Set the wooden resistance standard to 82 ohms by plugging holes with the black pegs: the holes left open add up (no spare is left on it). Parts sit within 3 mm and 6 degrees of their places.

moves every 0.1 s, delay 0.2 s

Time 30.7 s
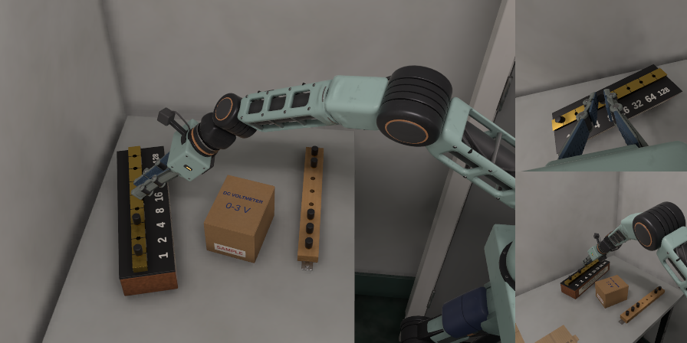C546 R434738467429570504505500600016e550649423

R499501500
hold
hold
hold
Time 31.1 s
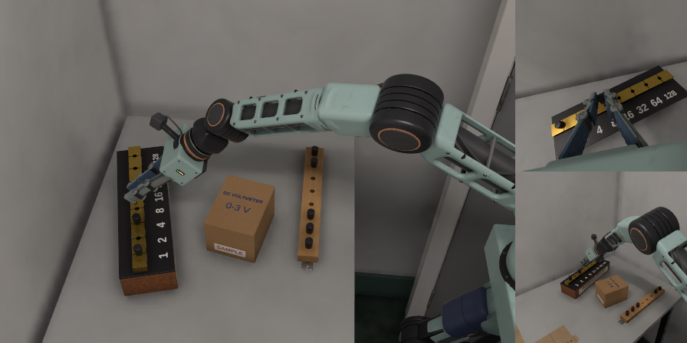C546 R433739467429571504505500600016e549650423

R500502500
R500504500
R500506500
R500506500
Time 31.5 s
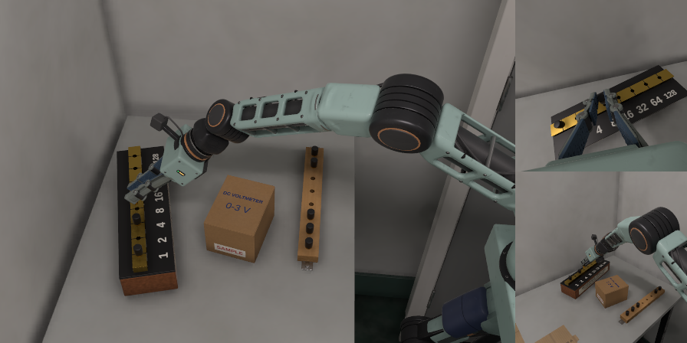C546 R433740467429570504505500600016e549650423

R500506500
R500505500
R500505500
R500505500
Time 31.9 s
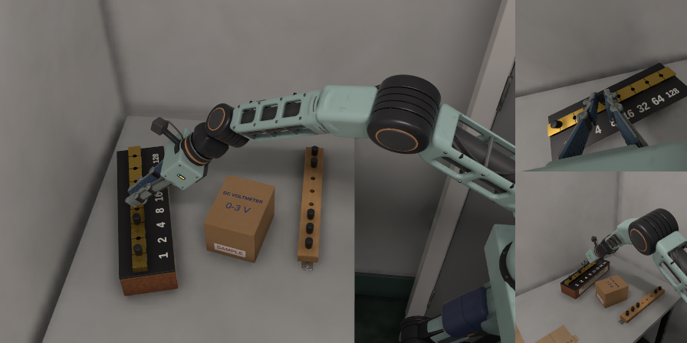C546 R433743467429571504505500600016e548651424

R500506500
R500506500
R500505501
R500505501
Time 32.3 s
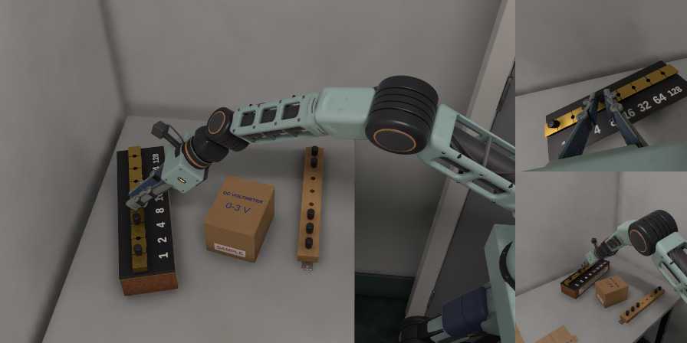C546 R433745467429571503505500600016e548652425

R500506500
R500506500
hold
R500503500
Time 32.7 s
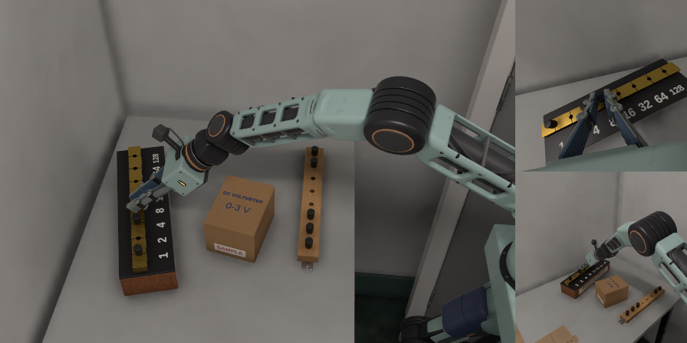C546 R433747467429570504505500600016e547653426

hold
hold
R500500500500500500500
hold
hold
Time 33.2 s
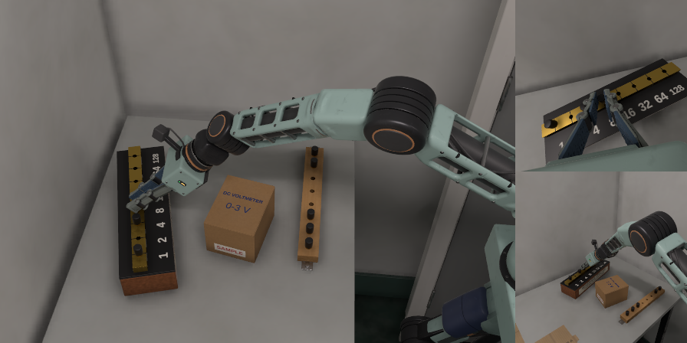C546 R433747467429570504505500600016e547653426

hold
R500500500500500500510
hold
hold
hold
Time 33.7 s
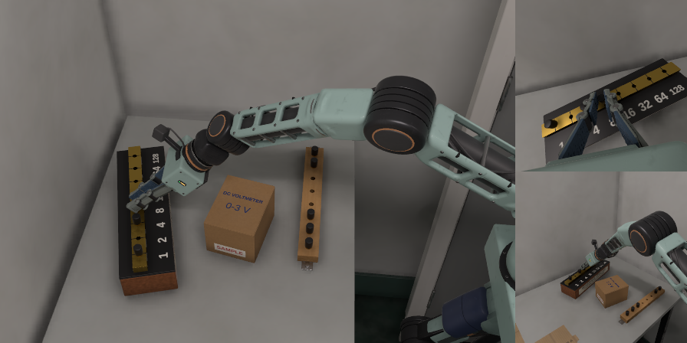C546 R433747467429570503505500600019e547653426

hold
R503495500
R508490500
R515485504
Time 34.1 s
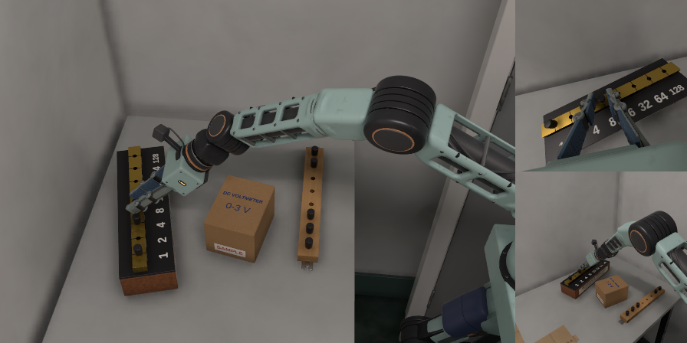C546 R433747467429570503505500600026e548652426

R521484509500500499500
R530486515
R539489519500501500500
R544492521500502500500
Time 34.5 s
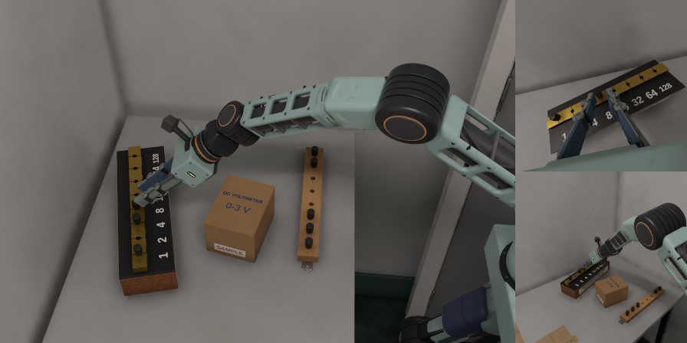C546 R440740469429571504505500600026e554644427

R545494522500503499500
R545496522500504499500e522481504
R546497522500504500500e521483504
R545499522500504500500
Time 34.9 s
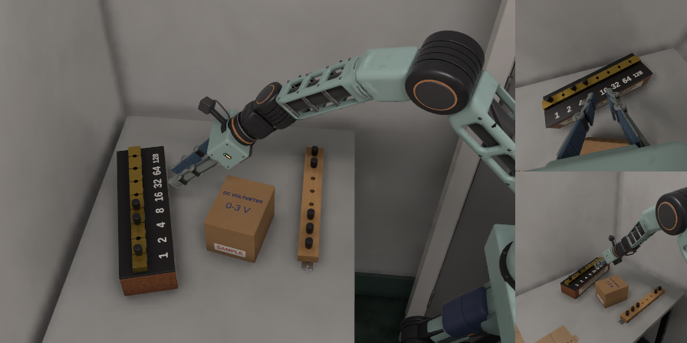C546 R460737479429571507509500600026e565633431

R546501523500505499500
R545502522500505499500
R547503522500506499500
R546504522499506500500
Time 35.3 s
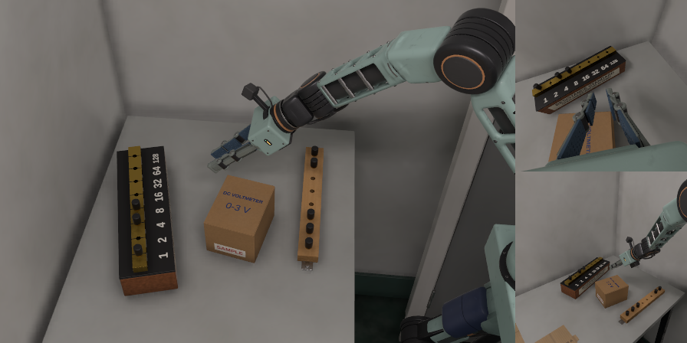C546 R480736489430570512516500599026e574627433

R546506522499505500500
R546507523500505499500
R546509522500504499500
R545512522500504500500
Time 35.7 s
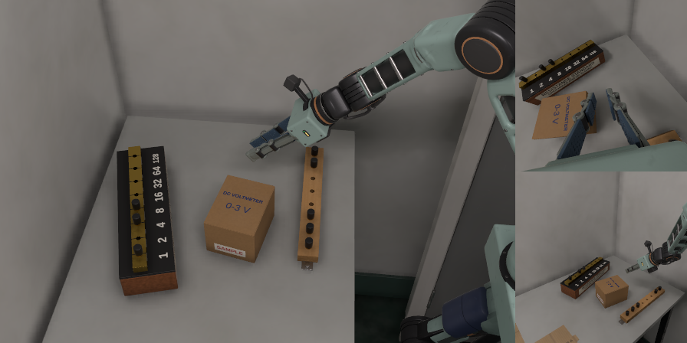C546 R500738499431570517525500597026e580624436

R543515521500504500500
R539518519500503499500
R533521516e491511517
R525523512500501500500
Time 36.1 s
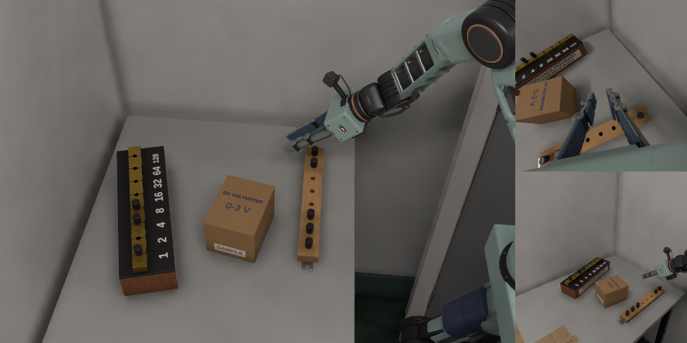C546 R520744508432570521530500595026e582625442

R517523508
R508517504
R502512501
R500505500
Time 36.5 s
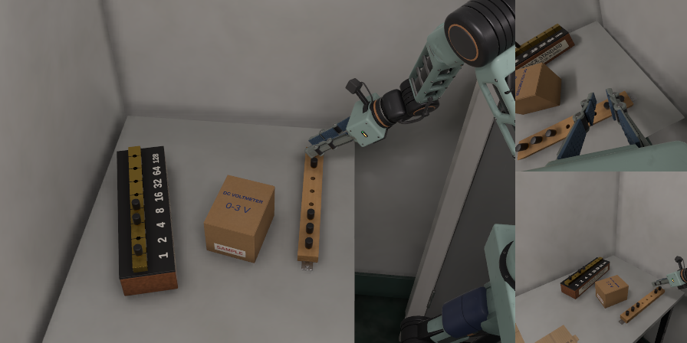C546 R530753513433570522531500595026e577631449

hold
hold
R500500500
R500502500
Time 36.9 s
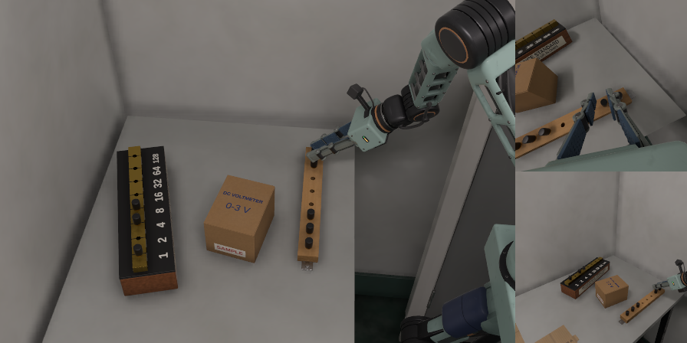C546 R530755513433570522531500595026e576632450

R500509500
R499515501
R499516501
R500513500
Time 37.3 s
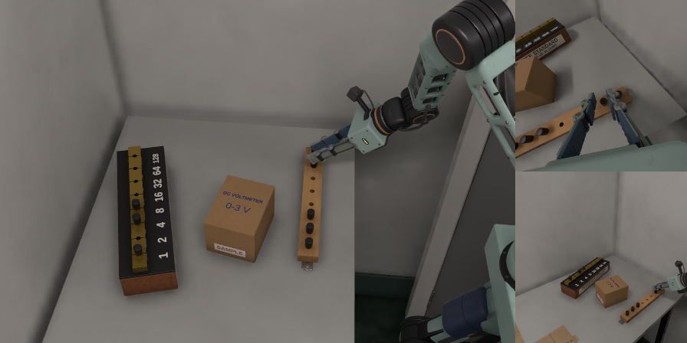C546 R530759513433571522531500595026e574634452

R500509499
hold
R500502500
hold
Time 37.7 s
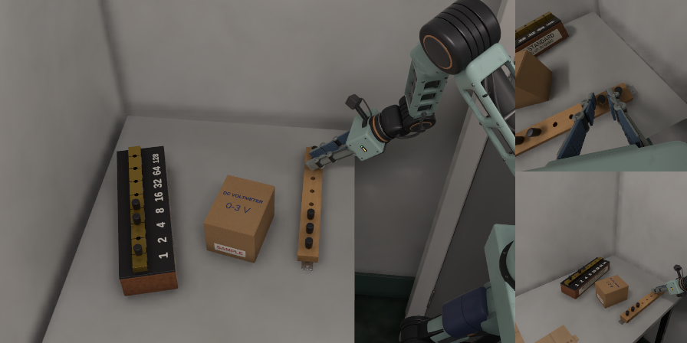C546 R530763513433570522531500595026e571637454

R500500500500500500474
hold
hold
hold
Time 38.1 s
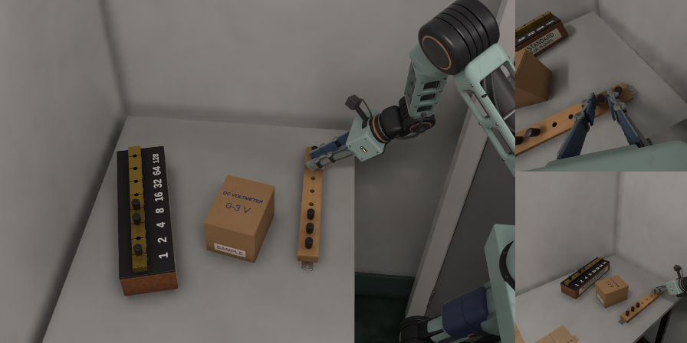C546 R530763513433570522531500595016e571638454

hold
hold
R500497500
R500493500
R500488500
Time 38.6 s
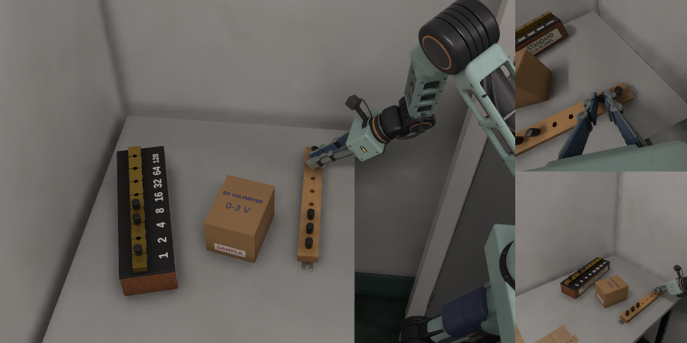C546 R530763513433570522531500595016e572637454

R500483500
R495478498
R485474496
R472473493
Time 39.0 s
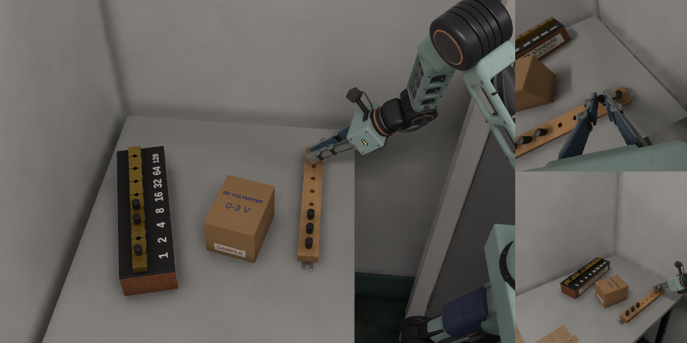C546 R529755512433570522531500595016e576632450

R461474490500499499500
R454476488500497500500
R451479487500496500500
R450483487500496501500
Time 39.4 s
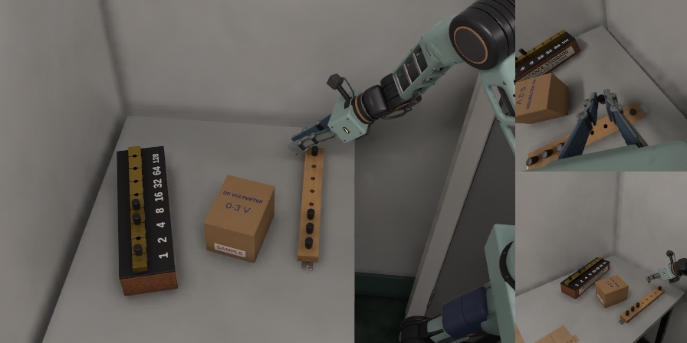C546 R513744508433571521529500596016e579626441

R449486487500495501500
R448488486500494501500e484508493
R448489486500494500500
R448492486500494500500
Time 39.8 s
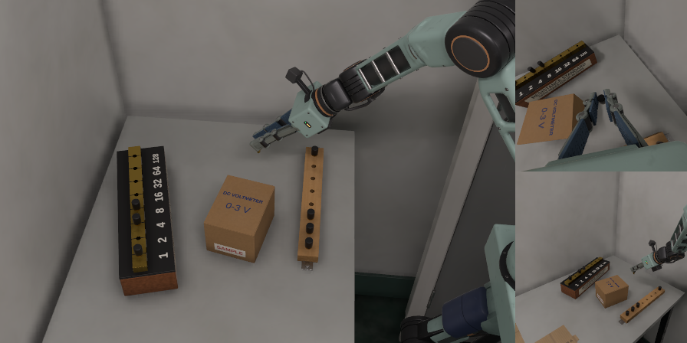C546 R491738503431571515522500598016e574628438

R448493487500494501500
R449495487500494501500
R448496486501494501500
R448499486501495501500
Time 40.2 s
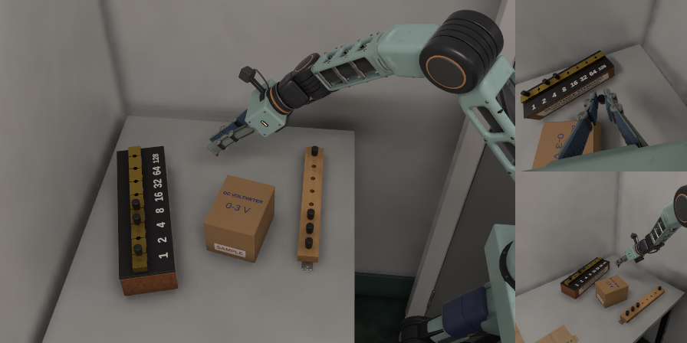C546 R468735497430571509513500599016e565635437

R447501486500496501500
R450503487500497501500
R455505489500498501500
R463507491500499501500
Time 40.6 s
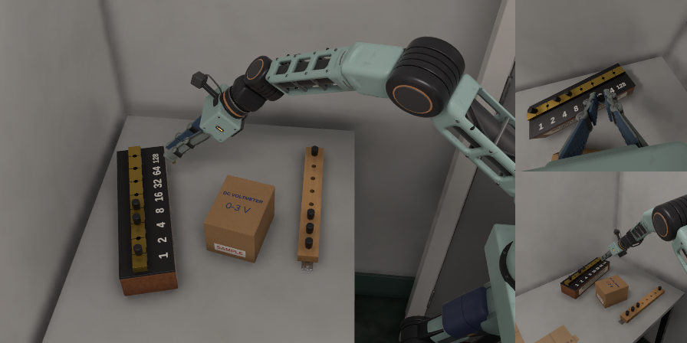C546 R445735490430571504506500600016e554647436

R470508493
R479508495
R487506498
R493504499
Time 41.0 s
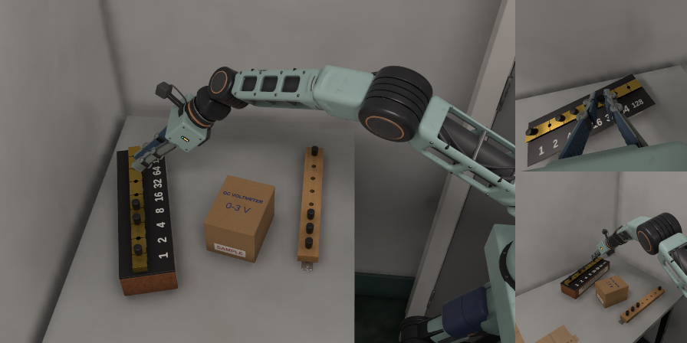C546 R431738487430571503505500600016e547657435

hold
hold
hold
hold
hold
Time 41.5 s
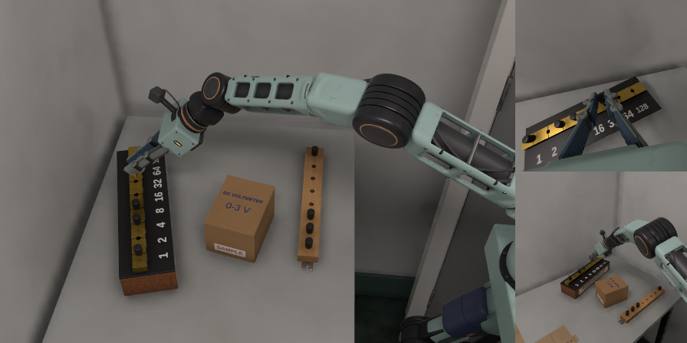C546 R430739486429571503505500600016e546659435

R499502500
R499505500
R499506500
R499506501
R499506500
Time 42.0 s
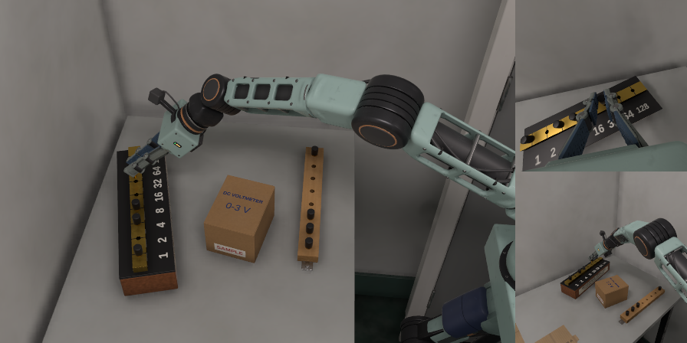C546 R429741486429571503505500600016e545660436

R499506500
R500505500
R500505500e498504498
R500505500
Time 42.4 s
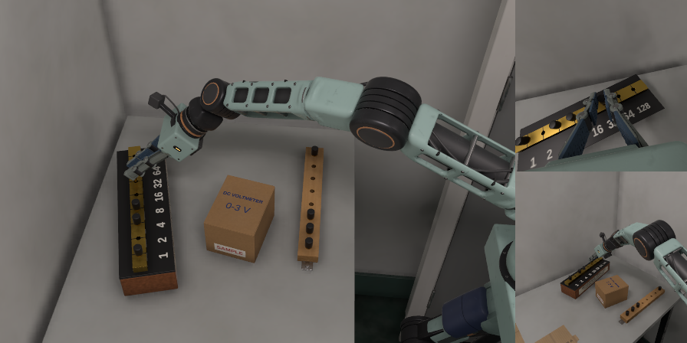C546 R429744487429571503505500600016e545662436

R500506499
R500505500
R500506500
R500506500
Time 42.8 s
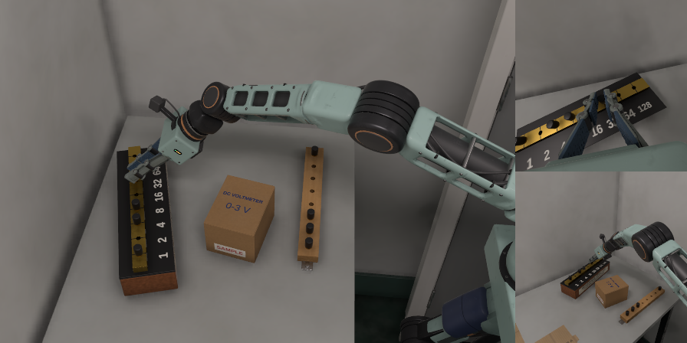C546 R429746486429571503505500600016e544663436

R500506500
hold
R499504500
hold
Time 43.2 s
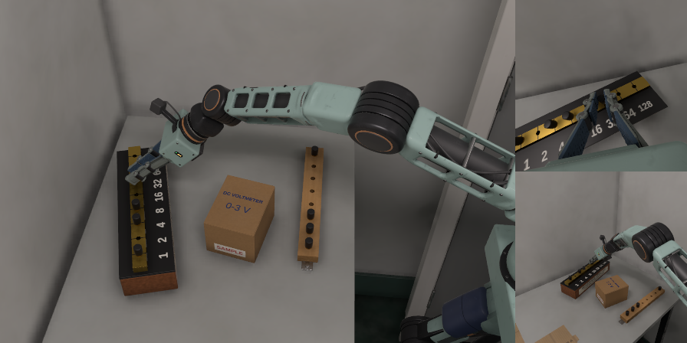C546 R429747486429570504505500600016e544663436

hold
R499501500
hold
hold
hold
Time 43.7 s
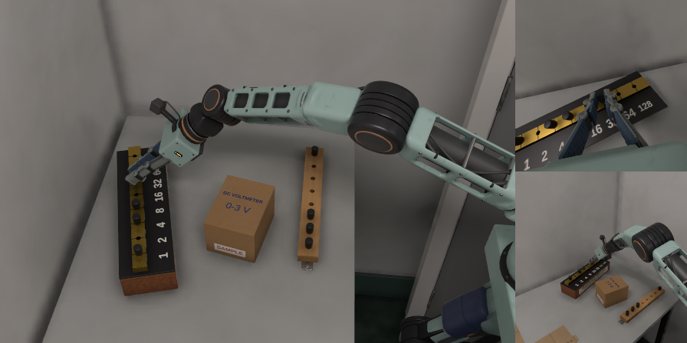C546 R429747486429571503505500600016e544664436

R500500500
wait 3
R500500500500500500510
hold
hold
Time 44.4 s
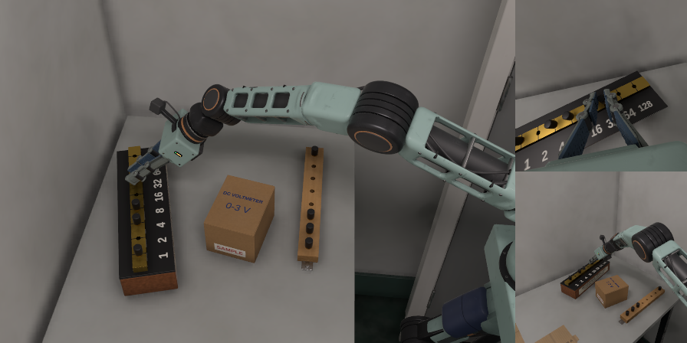C546 R429747486429571503505500600017e544663436

hold
hold
R502497500
R505492500
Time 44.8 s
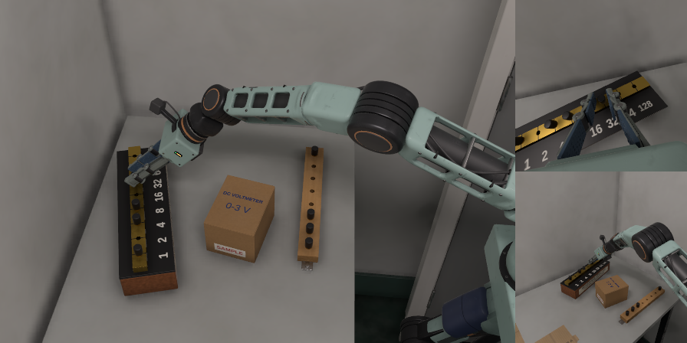C546 R429747486429571503505500600026e544663436

R513488501
R522487504
R532487509
R540488512
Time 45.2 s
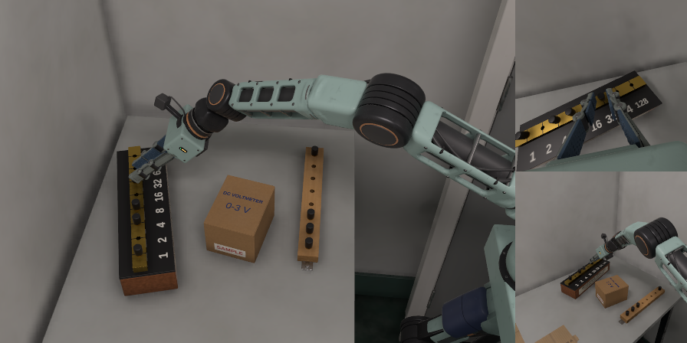C546 R435742487429570504505500600026e547656436

R545489514500502500500
R546492515500503500500
R547495516500503500500e523475504
R548497518500504501500e523478503
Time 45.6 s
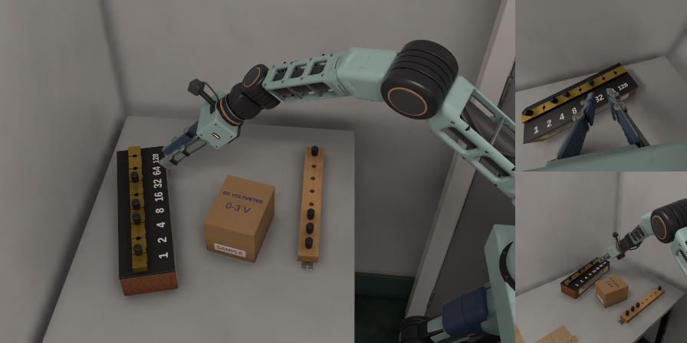C546 R453738493429570506508500600026e558643438

R548498518500505501500
R547499518500505501500
R546501518500505501500
R548503518500506501500
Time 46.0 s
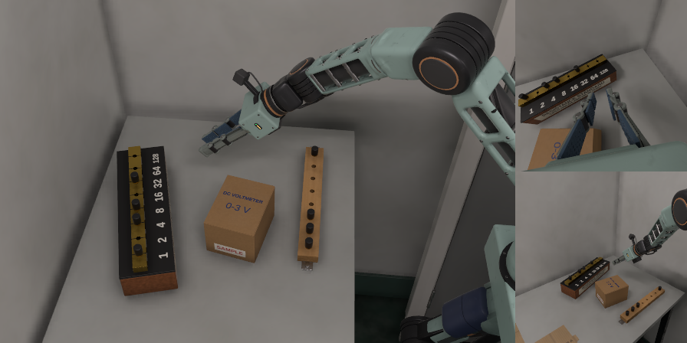C546 R474736501428568511515499599026e568634440

R547504518500506501500
R546506518500506500500
R547509519500505500500
R546510517500504501500
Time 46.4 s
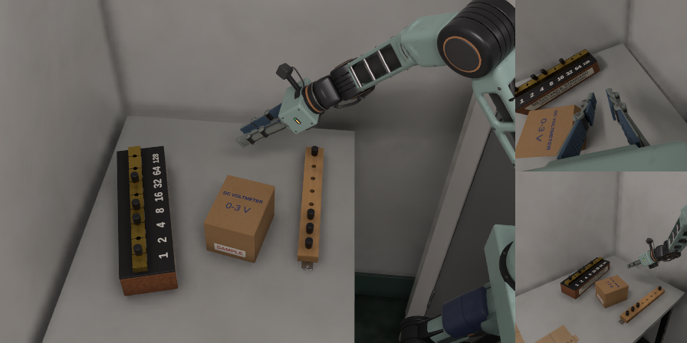C546 R495738509428567518524500597026e576629442

R545513517500504501500
R545515518500504501500e502504513
R542519516
R537521514500501500500
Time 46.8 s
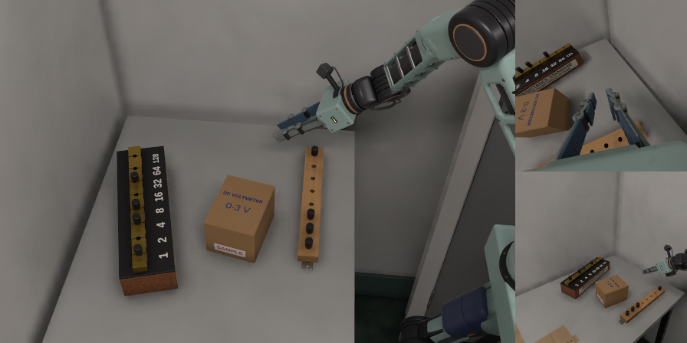C546 R516744516428565523530500595026e579629448

R529521511
R521520508
R514516505
R509511503
